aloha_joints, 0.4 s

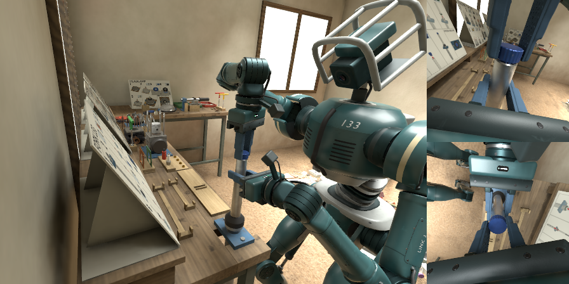R joints 117 16 -93 91 -64 95 -43, 412 -14 265, 0 -1 -100, 88 47 0, 31. L joints 23 14 -19 120 -101 67 -35, 414 -25 198, 17 -98 -14, -99 -17 0, 30. Torso joints 308. Base. Camera 722 462 488, -40 -86 -33, -91 40 7
[0.396, 0.237, -0.337, 2.087, -1.760, 1.170, -0.606, 0.27, 2.045, 0.283, -1.615, 1.593, -1.117, 1.661, -0.743, 0.28, 0.308, 0.000, 0.000, 0.000]

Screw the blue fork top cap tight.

[0.398, 0.236, -0.337, 2.086, -1.762, 1.170, -0.601, 0.01, 2.158, 0.273, -1.753, 1.597, -1.016, 1.561, 0.128, 0.23, 0.307, 0.000, 0.000, 0.000]
